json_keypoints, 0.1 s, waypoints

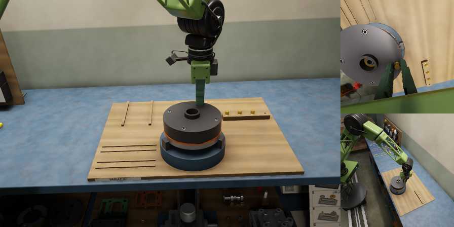R 875 -105 128, 0 0 -100, 88 47 0, 19. Base. Camera 218 -441 538, 71 48 -51, 54 -84 -4
{"arm": {"points": [874.7, -104.7, 248.3, 857.7, -113.7, 128.3, 891.7, -95.6, 128.3]}, "base": [0.0, 0.0, 0.000]}

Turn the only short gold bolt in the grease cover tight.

{"arm": {"points": [874.9, -104.0, 247.9, 859.6, -114.9, 127.9, 890.2, -93.1, 127.9]}}
